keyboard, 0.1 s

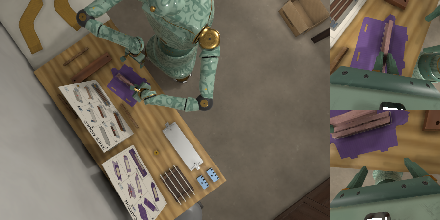R -175 1462 380, -14 98 -16, -78 -1 62, 104. L -171 1461 214, -49 78 38, 62 1 78, 12. Base. Camera 1528, 1 100 5, 100 -1 0

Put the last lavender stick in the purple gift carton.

L> x12
